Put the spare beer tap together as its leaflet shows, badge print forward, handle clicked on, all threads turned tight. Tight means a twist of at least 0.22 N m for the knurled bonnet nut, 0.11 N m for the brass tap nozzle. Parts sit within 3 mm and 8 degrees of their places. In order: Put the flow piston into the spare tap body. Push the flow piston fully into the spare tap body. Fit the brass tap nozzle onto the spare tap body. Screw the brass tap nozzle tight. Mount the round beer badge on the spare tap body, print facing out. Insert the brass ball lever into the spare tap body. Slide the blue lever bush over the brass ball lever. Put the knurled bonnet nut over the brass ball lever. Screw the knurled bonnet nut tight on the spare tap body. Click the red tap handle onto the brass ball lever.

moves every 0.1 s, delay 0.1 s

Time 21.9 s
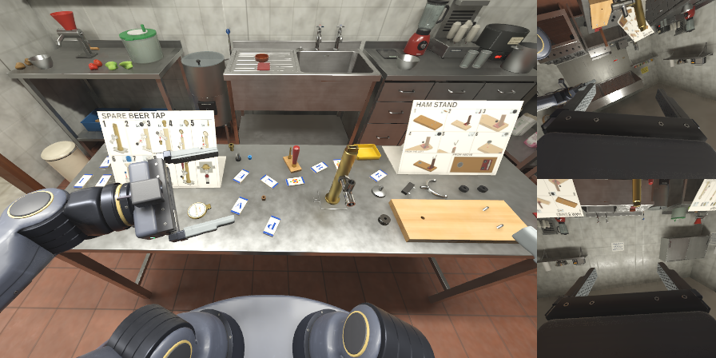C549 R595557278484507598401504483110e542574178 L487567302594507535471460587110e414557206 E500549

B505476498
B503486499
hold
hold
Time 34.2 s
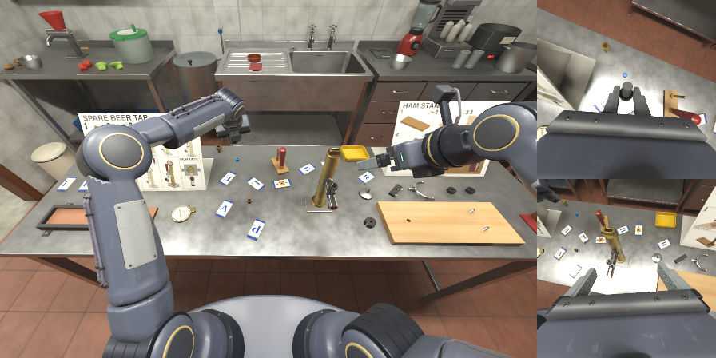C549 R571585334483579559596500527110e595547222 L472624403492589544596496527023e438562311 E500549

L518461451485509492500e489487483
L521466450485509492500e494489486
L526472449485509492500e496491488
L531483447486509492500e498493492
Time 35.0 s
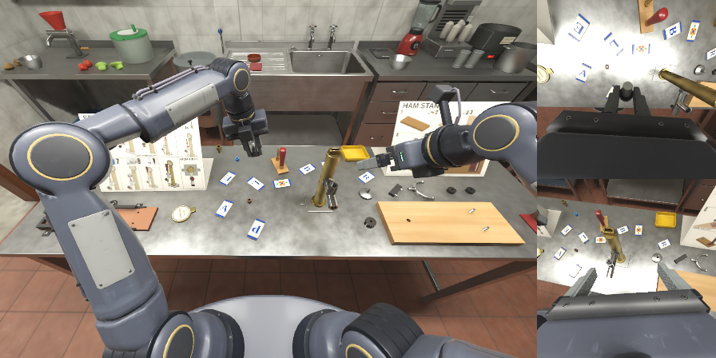C549 R571585334484579559596500526110e595547223 L497605360520598503598480506023e433552300 E500549

L541499445487510487500
L541498446488510482500e489504501
L542496447489510478500e485507503
L542496447489510476500
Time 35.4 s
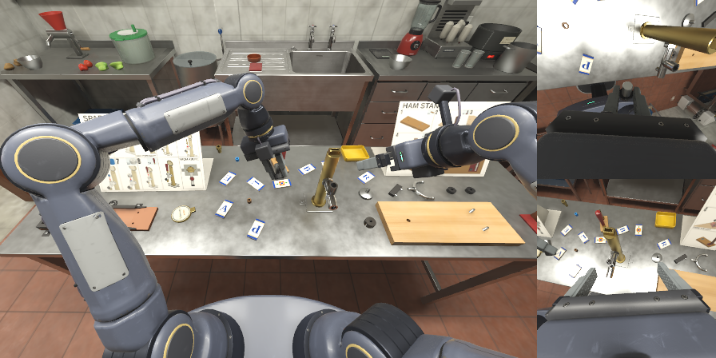C549 R571585334484579559596500526110e595547223 L517605335542589480590457496023e430553299 E500549

L542496447489511475500
L542502454489511475500
L541510464489510475500
L538522479489510475500
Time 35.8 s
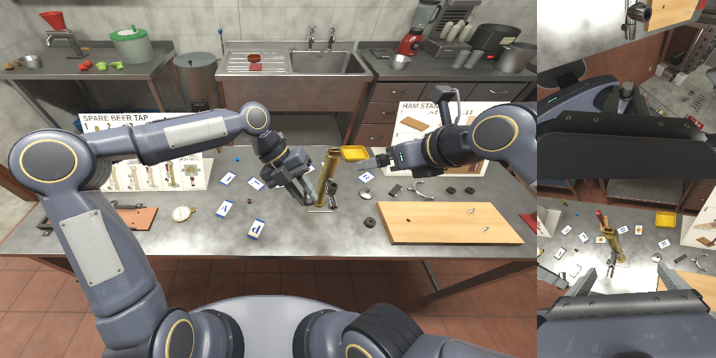C549 R571585334484579559596500526110e595547223 L534606316564565459569428492023e427561306 E500549

L536533492489510474500e505571554
L535541501489510474500
L532542506490509476500
L527536509492507481500
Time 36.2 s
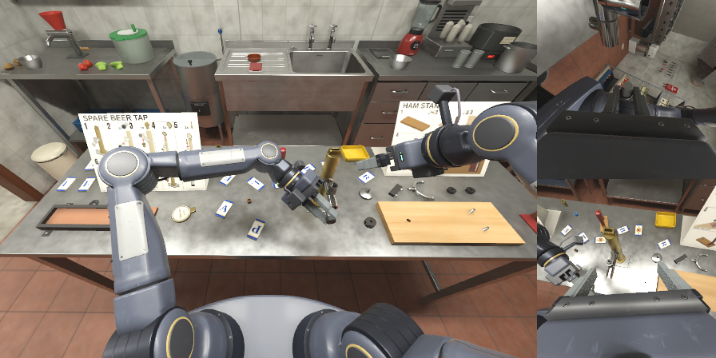C549 R571585334484579559596500526110e595547222 L549622315574532441538407497023e431593327 E500549

L520527511495505486500
L510513511498503492500
L503505509499501497500
hold
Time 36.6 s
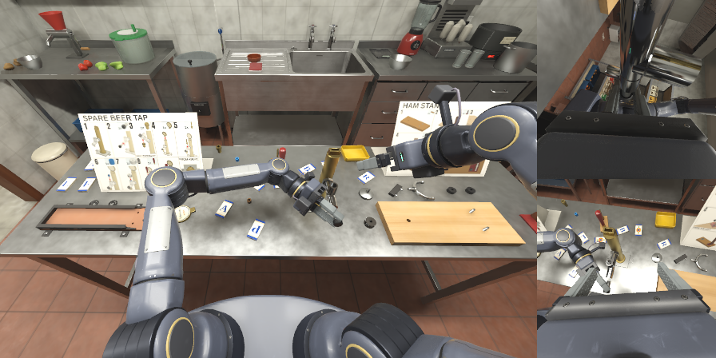C549 R571585334484579559596500526110e595547222 L555629320574518436524403500023e438609331 E500549

L499500501
L499499500
hold
hold
hold
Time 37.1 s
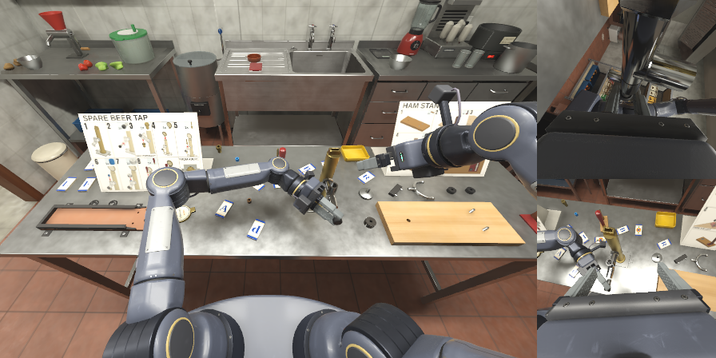C549 R571585334484579559596500526110e595547222 L555630320574519436525403500023e438609332 E500549

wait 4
L499499500
L498497501500499500500
L498497503
L498498504
L499499504
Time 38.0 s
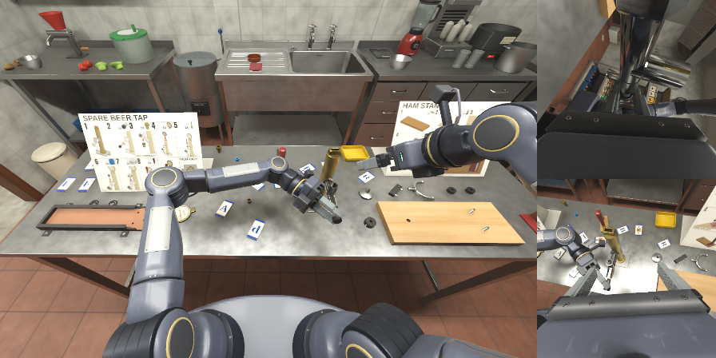C549 R571585334484579559596500526110e595547222 L554629321575519436525403500023e437608331 E500549

L499499504
L499499505
L500499506
L500500507501499500500
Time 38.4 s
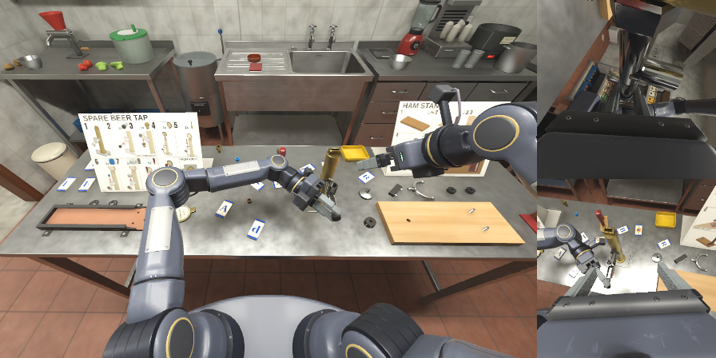C549 R571585334484579559596500526110e595547223 L554629323575519436525403500023e438608332 E500549

L500499507
L499499506
hold
hold
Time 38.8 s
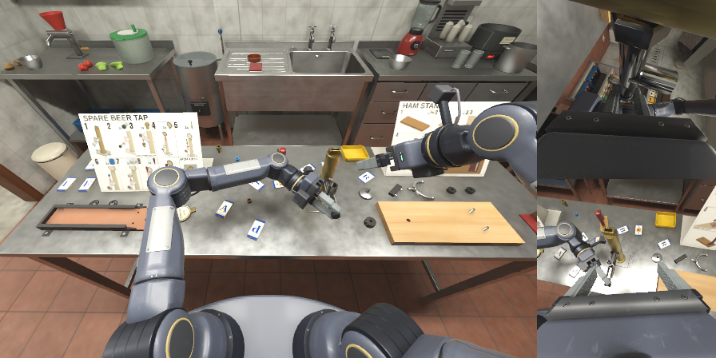C549 R571585334484579559596500526110e595547223 L554629325574519436525403500023e439608332 E500549

L499499499500500500500
hold
hold
hold
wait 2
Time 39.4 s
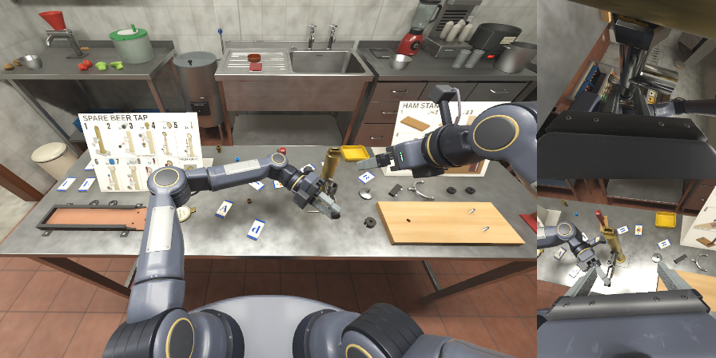C549 R571585334484579559596500526110e595547222 L554629324574519436525403500023e439608332 E500549

hold
hold
L499499498500500500514
hold
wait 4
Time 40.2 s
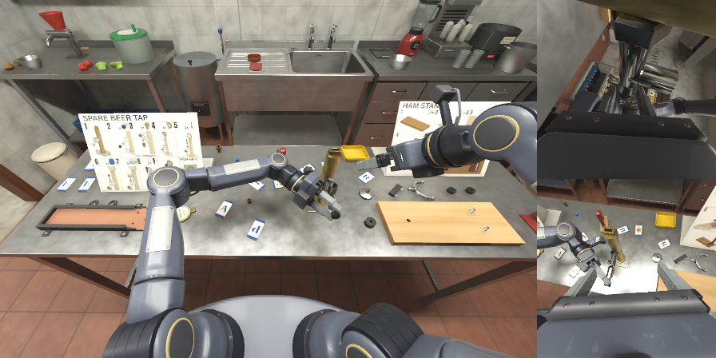C549 R571585334484579559596500526110e595547222 L554629324574519436525403500037e439608332 E500549

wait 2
L500500499502494500500
L501500497503488499500
L501499492504483499500
L500498488505479500500
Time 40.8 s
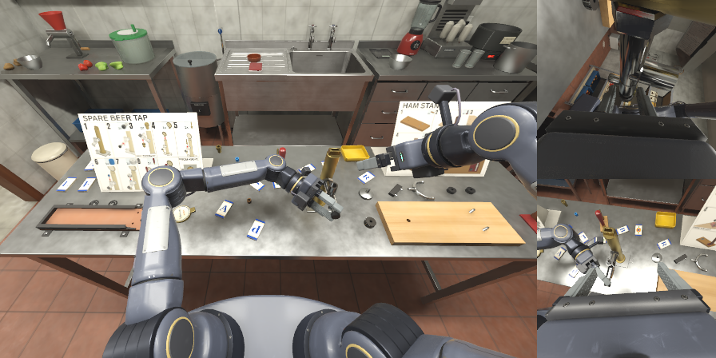C549 R571585334483579559596500526110e595547222 L554629324579520443525403500037e435607331 E500549

L499498486506477500500
L498496487506478500500
L499491492504484500500
L501486497503491500500
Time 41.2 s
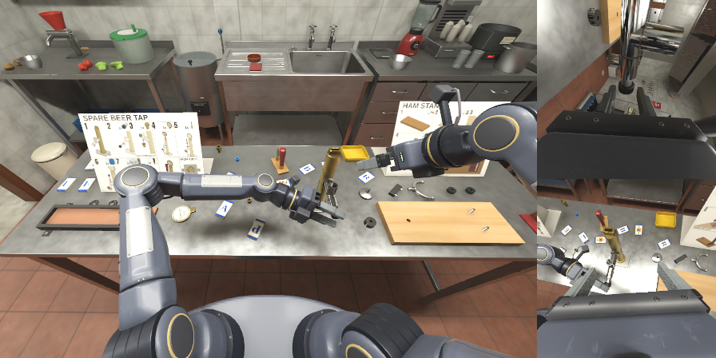C549 R571585334483579559596500527110e595547223 L555628319593523472524403500037e424600326 E500549

L502487503501496500500
L502491506
L500495508
L500497512
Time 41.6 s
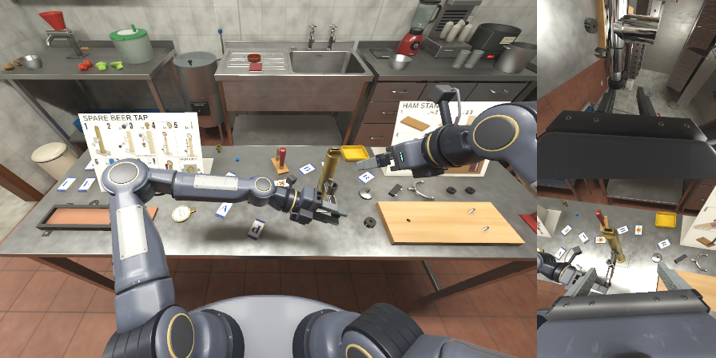C549 R571585334484579559596500526110e595547223 L555623319595524479525403501037e423594325 E500549

L500498516
L500499516
L501500513
L501500510
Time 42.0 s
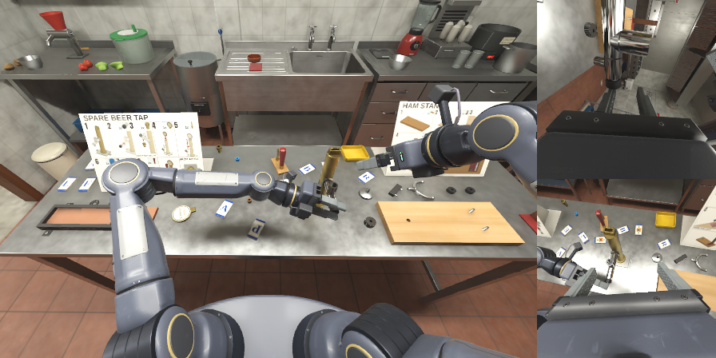C549 R571585334484579559596500526110e595547223 L555623323595524479525403501037e423594325 E500549

hold
L500500509
hold
hold
L497499505502498500512
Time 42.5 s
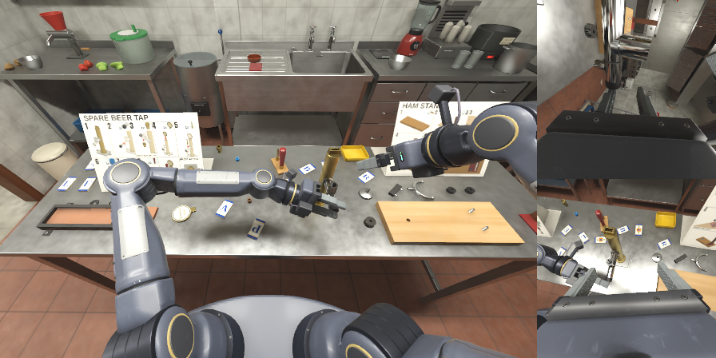C549 R571585334484579559596500526110e595547223 L555623324595524478525403501037e424595325 E500549

L493498502
L484494504502497504500
L475490510501495509500
L467485524501493515500
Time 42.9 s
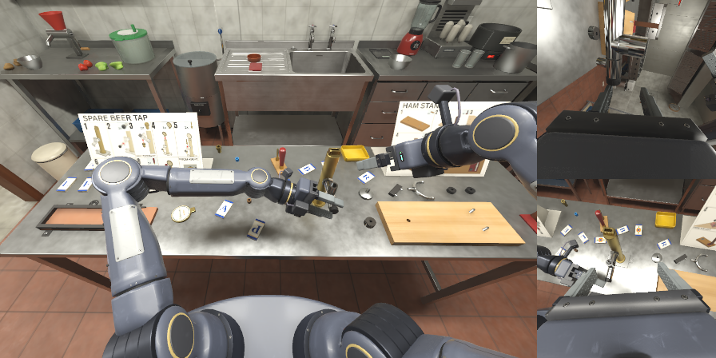C549 R571585334483579559596500526110e595547223 L550621325594530483531405502049e420586320 E500549

L461483536501492520500
L459482543501492522500e505442462
L458485545500491523500e511455468
L457492546500491523500
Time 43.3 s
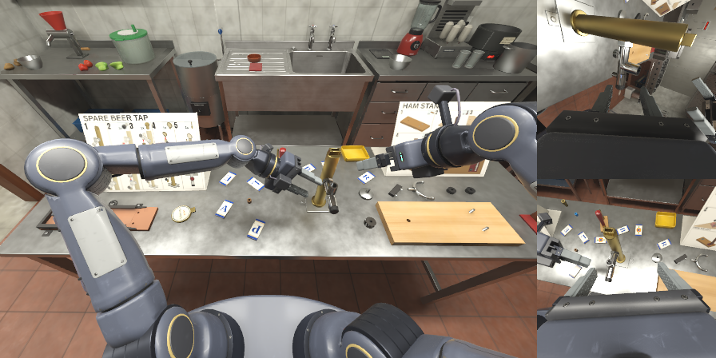C549 R571585334484579559596500526110e595547223 L535615340584554492554416506049e419567308 E500549

L455497548500491523500
L454500549500491523500
L452502549500490523500
L452503549502490522500
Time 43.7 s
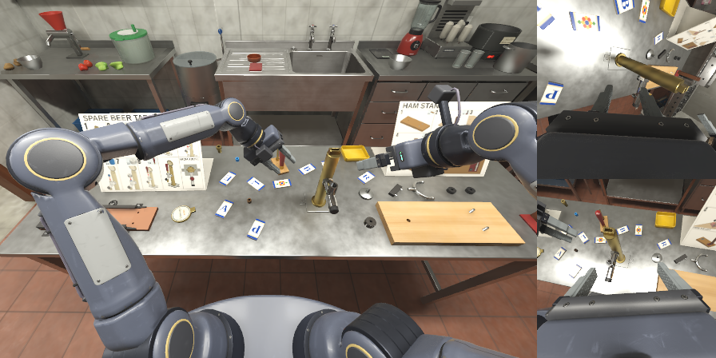C549 R571585334484579559596500526110e595547223 L513614363559581503579442517049e429556302 E500549

L453504548504489521500
L454503549507488520500
L453502551511486519500
L454502550512486518500
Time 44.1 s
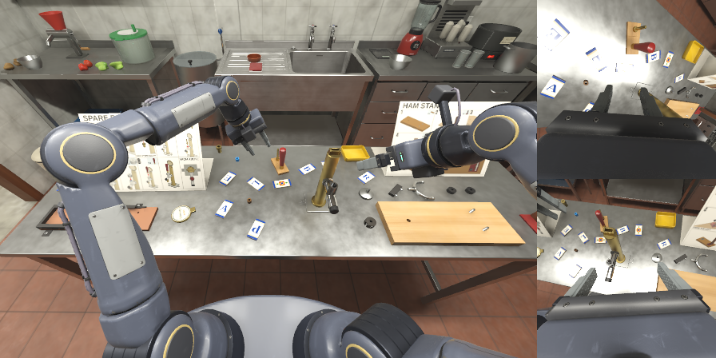C549 R571585334484579559596500526110e595547222 L496615382535592516589462526049e434556304 E500549

L454504550513486518500e513507511
L456512547513486518500
L460522541513486517500
L464534536513486518500
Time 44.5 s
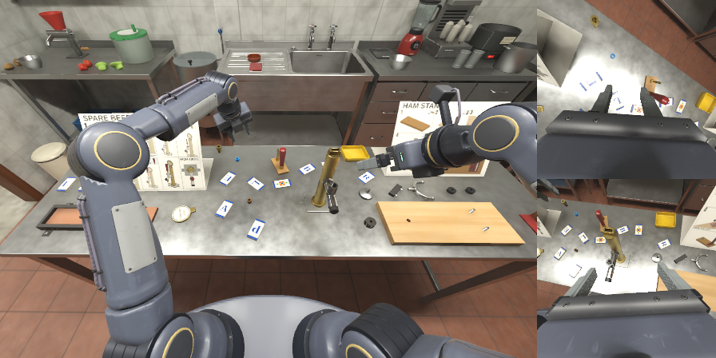C549 R571585334484579559596500526110e595547222 L475619404502592539589480541049e442559309 E500549

L467545533513486518500
L470550531513486518500
L470550529513487518500
L472546527513488517500
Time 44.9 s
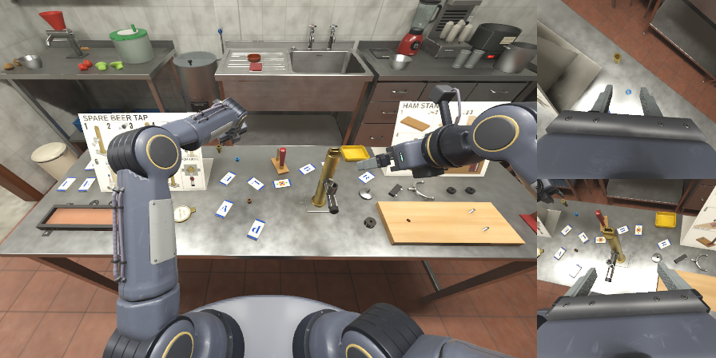C549 R571585334484579559596500526110e595547222 L463636416474582551583492555049e450564315 E500549

L474544524512488516500
L481534518509491512500
L488523511506494508500
L494512505503497505500
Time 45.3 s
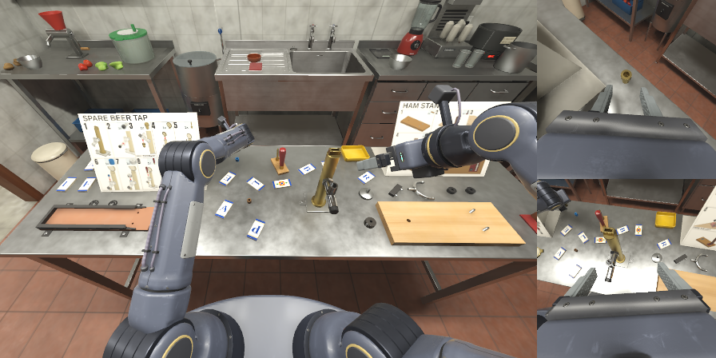C549 R571585334484579559596500526110e595547222 L453652425451567556574499567049e462577323 E500549

hold
hold
hold
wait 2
L499500499
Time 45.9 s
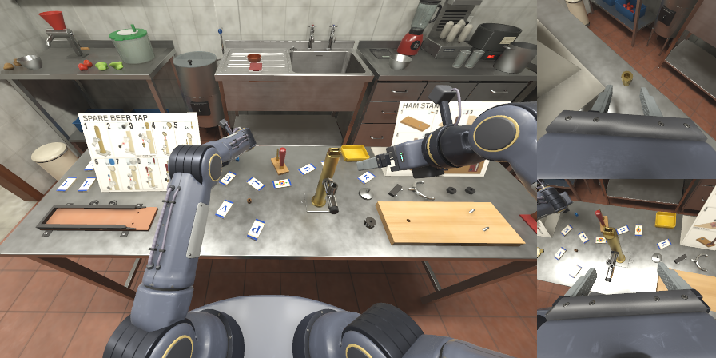C549 R571585334484579559596500526110e595548222 L452654426448564556573501568049e465581325 E500549

L499501499
hold
hold
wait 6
L496502503
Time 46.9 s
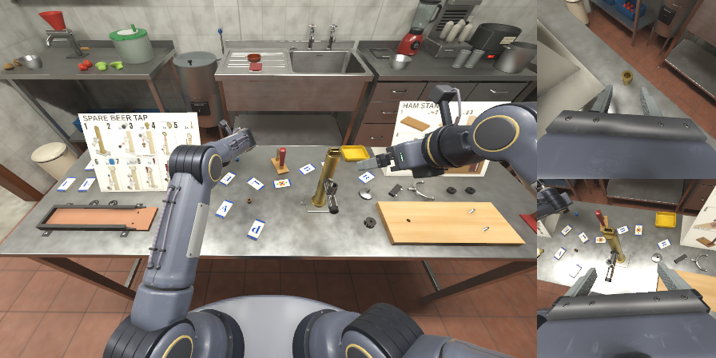C549 R571585334484579559596500526110e595547222 L452655426448564556573501568049e465582325 E500549

L492506506
L489510509
L489511511
L489512511
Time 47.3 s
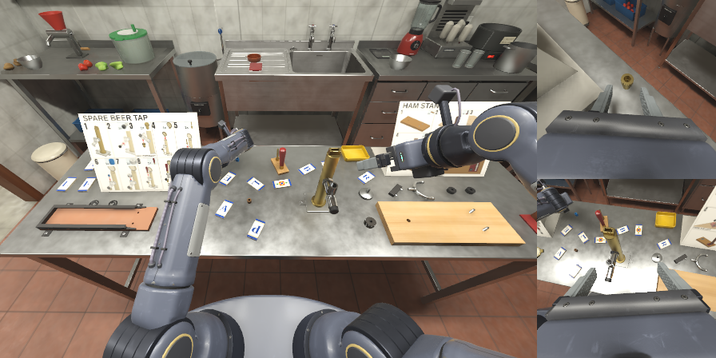C549 R571585334484579559596500526110e595547222 L449658429448564556573501568049e464585327 E500549

L490510509
L491507507
L494505505
L497503502
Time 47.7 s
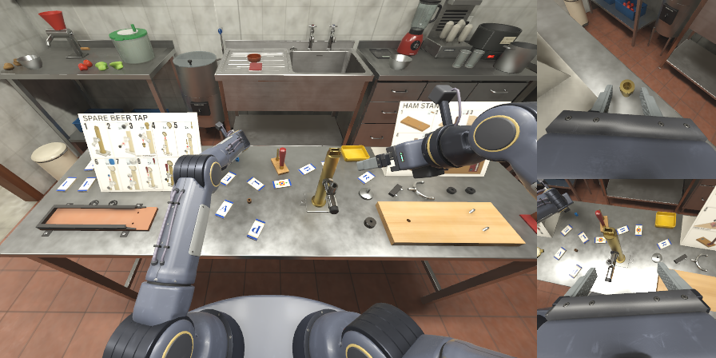C549 R571585334484579559596500526110e595548222 L445662434448564556573501568049e462593330 E500549

hold
hold
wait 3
L500498499
hold
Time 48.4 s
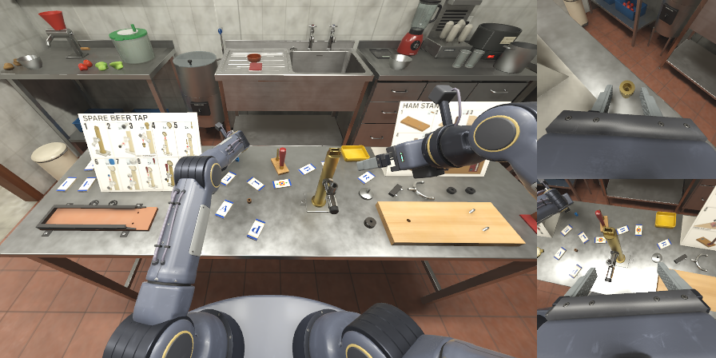C549 R571585334484579559596500526110e595548222 L445663434448564556573501568049e462594330 E500549

L499498499
hold
L499499499
L500499499500500500460
L500499499500500500460
L500499499501500500460
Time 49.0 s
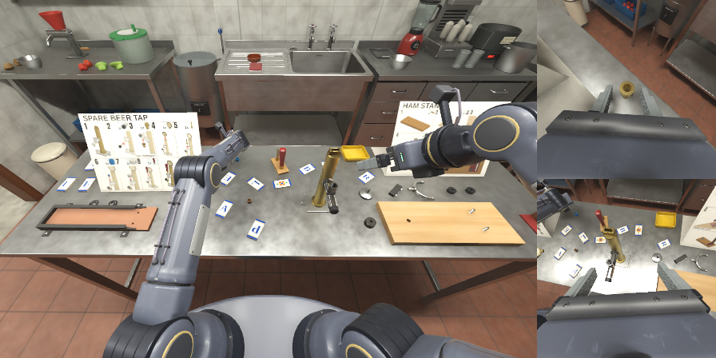C549 R571585334484579559596500526110e595548222 L445662434448564556573501568049e462594330 E500549

hold
L499499499500500500462
hold
hold
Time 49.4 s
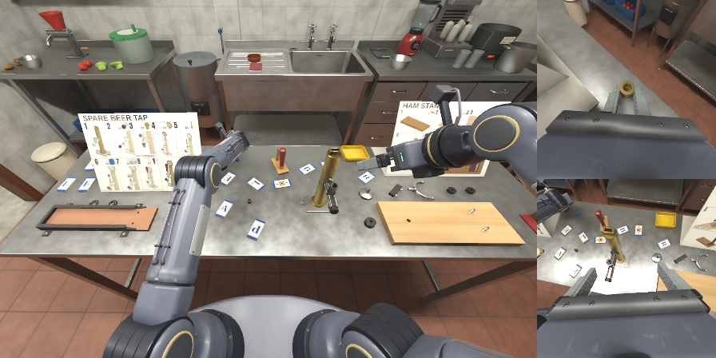C549 R571585334484579559596500526110e595548222 L445662434448564556573500568023e462594330 E500549

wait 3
L500494498
L501488496
L505479492499502499500
L508474486498506499500e491468489
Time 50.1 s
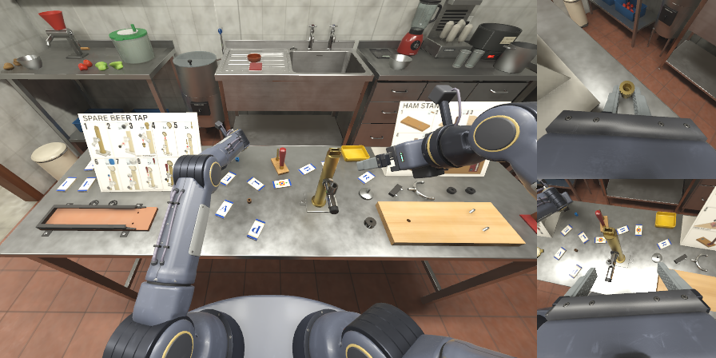C549 R571585334484579559596500526110e595548222 L445659433448564556574501568023e462589328 E500549

L515473476496512498500
L521474466493517497500
L525475459492521497500
L527475455491524497500
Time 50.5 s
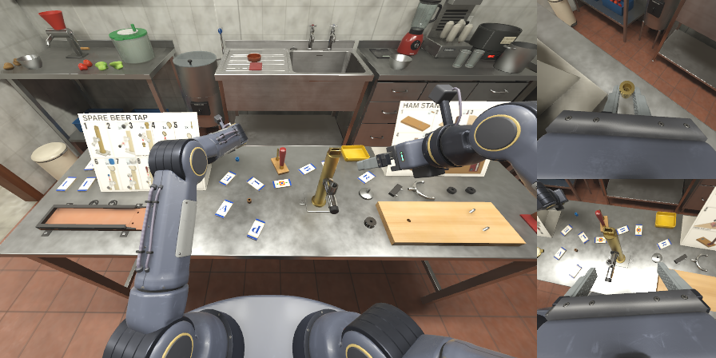C549 R571585334483579559596500526110e595548222 L451649424459569560583502555023e457574322 E500549

L529476453490525497500
L528477454490525496500
L530478453490525496500
L531481452490525496500
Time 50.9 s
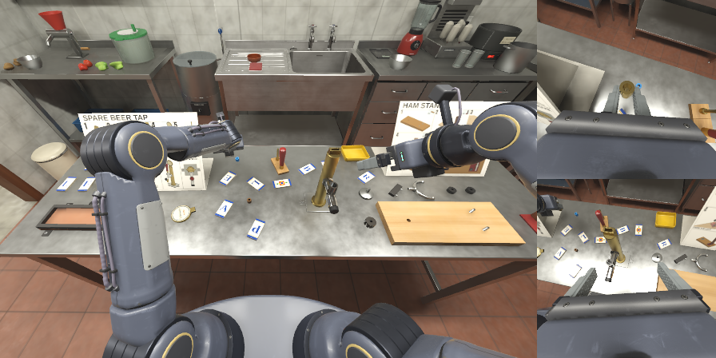C549 R571585334483579559596500527110e595547222 L463639406484578561597503522023e445556307 E500549

L535487454490525497500
L539492455490525497500
L543497455490525496500
L544499456490525496500e484504499
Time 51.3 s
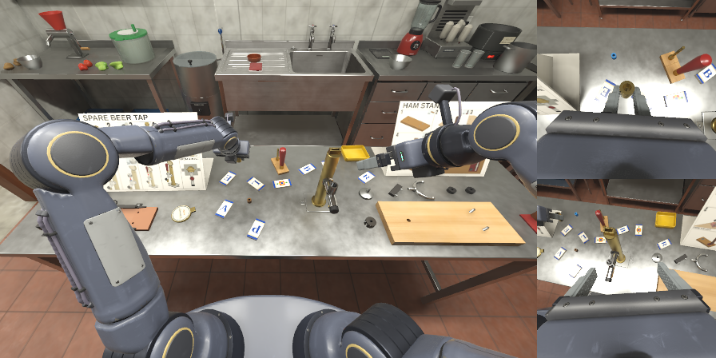C549 R571585334483579559596500527110e595547223 L478633386508586551599499486023e435550297 E500549

L545500456491526496500
L544501457493525496500
L542500459497525495500
L541499461501525494500
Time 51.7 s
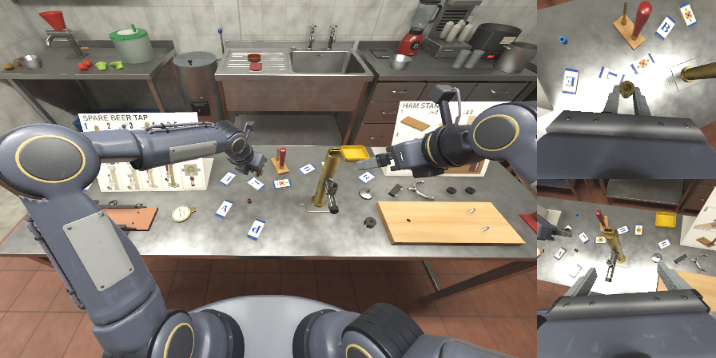C549 R571585334484579559596500526110e595547223 L497633368528590533587491452023e430551296 E500549

L538498465506524494500
L538498465509524493500
L537497466509523492500
L537498466509523492500
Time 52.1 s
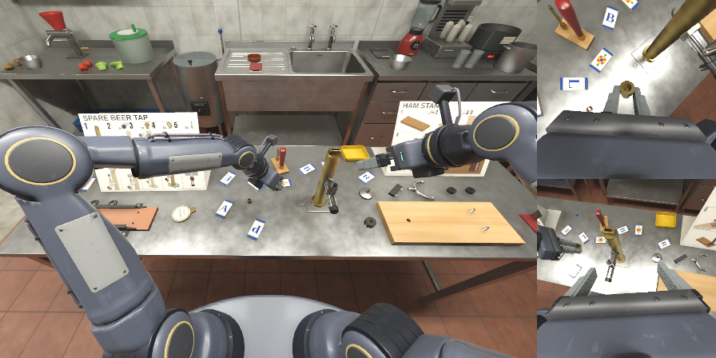C549 R571585334484579559596500526110e595547223 L514633353546585526564489424023e428552297 E500549

L537501468510523492500
L538505471510524492500
L539511480510524493500
L539517488510523493500
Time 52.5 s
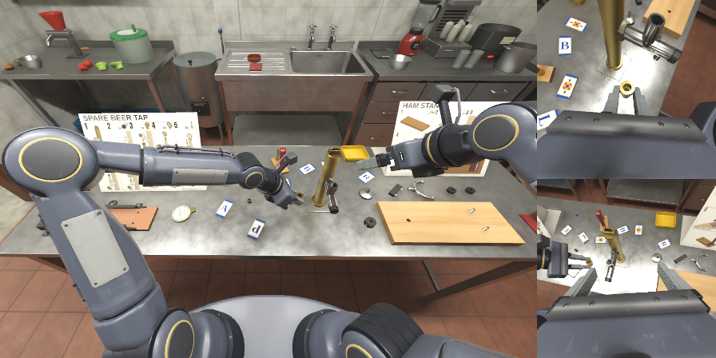C549 R571585334484579559596500526110e595547223 L530634340563575519533496406023e428556302 E500549

L540522492510523492500e511548544
L538521495509522493500e511553542
L529513497507517494500
L521504497506513496500
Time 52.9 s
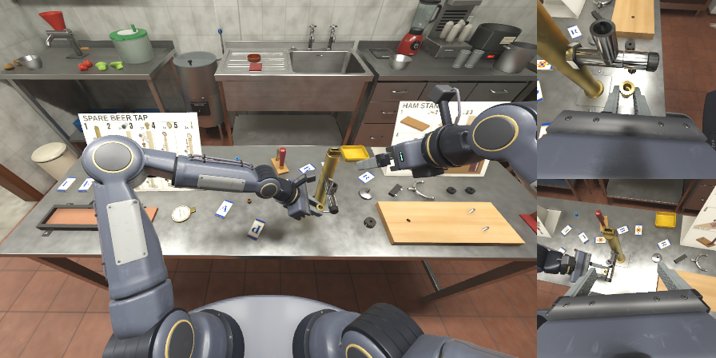C549 R571585334484579559596500526110e595547222 L549643336575566503496510401023e433579322 E500549

L510497497503507498500
L503493498501502499500
hold
hold
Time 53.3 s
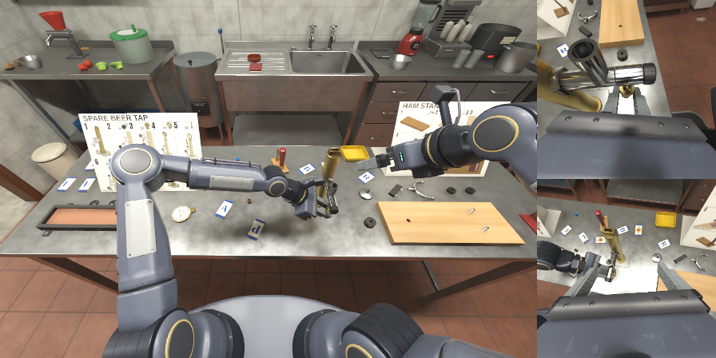C549 R571585334484579559596500526110e595547222 L553642336577564499488514402023e434583324 E500549

hold
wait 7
L499498499
L499496499499500499500
L498494499
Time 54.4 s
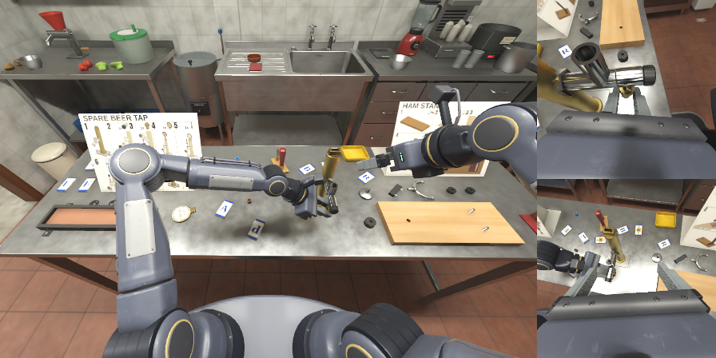C549 R571585334484579559596500526110e595547222 L553642336577563499488514402023e434582324 E500549

L498495499
L499495498
L500497497
hold
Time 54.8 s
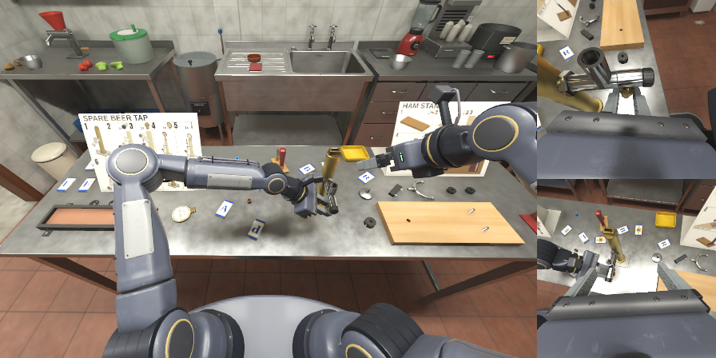C549 R571585334484579559596500526110e595547222 L553640335578563499488513402023e433582323 E500549

L499499497
L499499497
L499499497
L499499497
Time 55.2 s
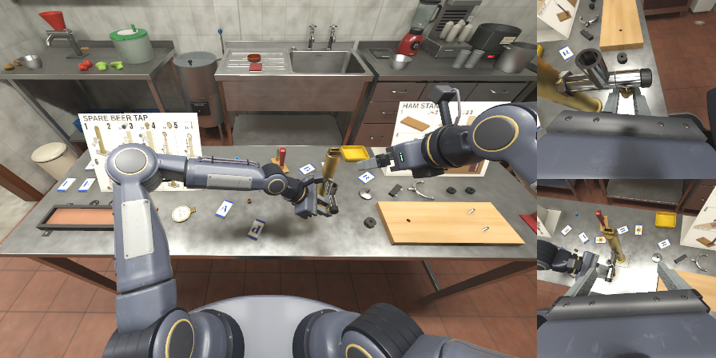C549 R571585334484579559596500526110e595547222 L553640335578563499488513402023e433582323 E500549

L499498497
L499497498499500500500
L500497498496500500500
L500497498493500500500
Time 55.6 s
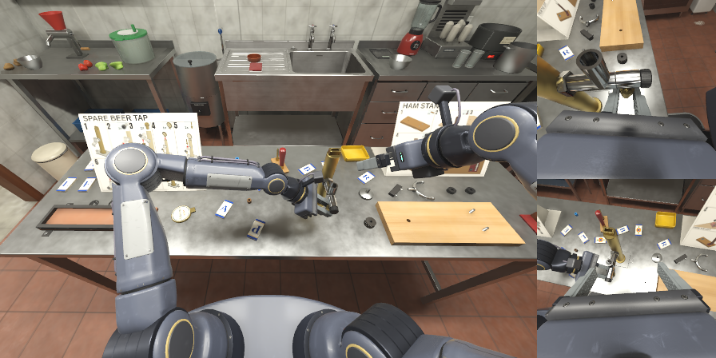C549 R571585334484579559596500526110e595547222 L553639335578563499489512401023e433581323 E500549

L500497498492500501500
L499497499493500501500
L499496499495500500500
L499496499497500500500
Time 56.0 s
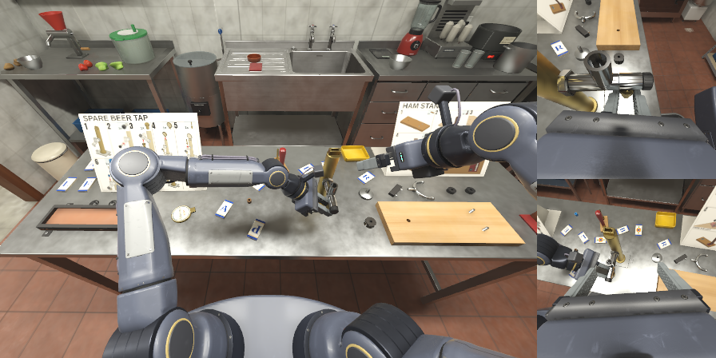C549 R571585334484579559596500526110e595547222 L553638335577563492488501401023e433585325 E500549

hold
hold
hold
L500497499500499500500
L500497499500492500500
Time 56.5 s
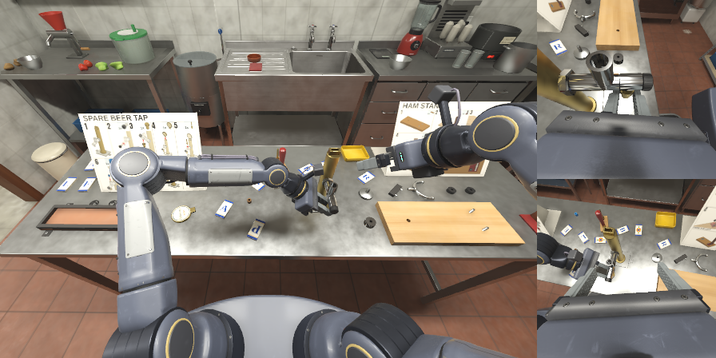C549 R571585334484579559596500526110e595547223 L553638334577563491489500401023e433585324 E500549

L500497499499484500500
L500497499499481500500
L500498499500481500500
L500498498500482500500
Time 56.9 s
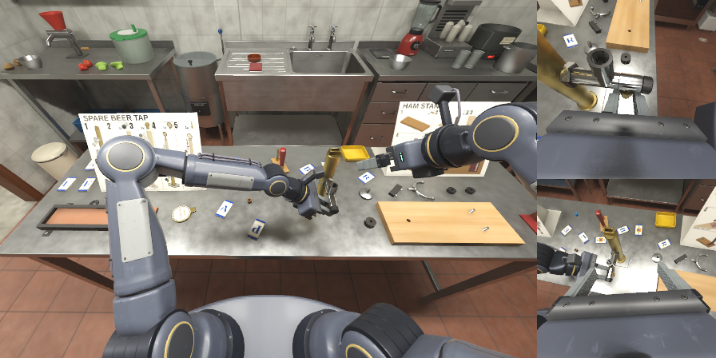C549 R571585334484579559596500526110e596547223 L553638335577564506508499400022e437571318 E500549

L500498498499483500500
L499499499500488499500
L499501499
L499502499
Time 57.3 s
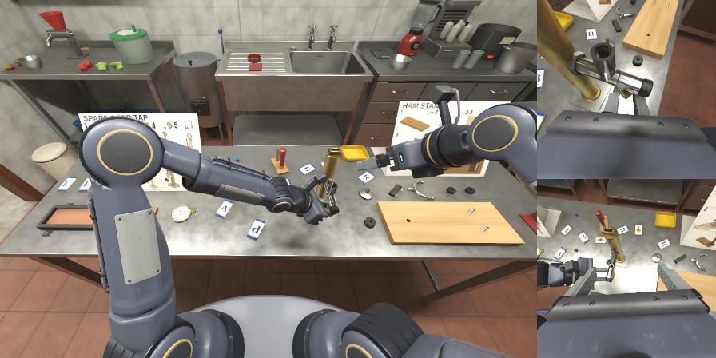C549 R571585334484579559596500526110e595547223 L553638335574563524531500405022e452551302 E500549

hold
hold
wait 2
L499502499499499501510
L499502499499499501507
